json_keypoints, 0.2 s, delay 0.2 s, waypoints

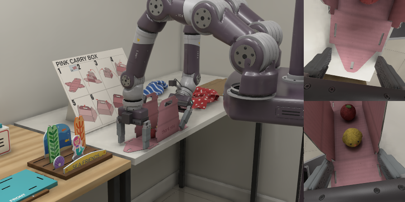R 389 -202 20, 20 71 -68, 96 -27 0, 92. L 455 42 23, 0 -1 -100, -97 25 0, 92. Base. Camera -20 1342 561, 29 -92 -27, -95 -30 0
{"right": {"points": [365.3, -287.1, 101.6, 335.0, -187.1, 20.1, 443.1, -217.1, 20.3]}, "left": {"points": [455.2, 42.4, 143.3, 400.5, 55.8, 23.4, 508.7, 27.5, 23.1]}, "base": [0.0, 0.0, 0.000]}

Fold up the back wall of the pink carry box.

{"right": {"points": [365.1, -286.4, 98.1, 335.4, -187.4, 15.4, 443.2, -217.3, 16.5]}, "left": {"points": [457.5, 41.6, 143.1, 402.0, 54.4, 23.6, 510.2, 25.9, 22.7]}, "base": [0.4, 0.3, 0.000]}
